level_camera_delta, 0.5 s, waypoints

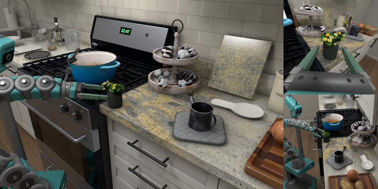R -160 426 862, 97 18 15, 15 0 -99, 80. Camera 1405, 0 45 89, 100 0 0

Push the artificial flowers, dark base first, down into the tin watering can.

R539508506500500500500
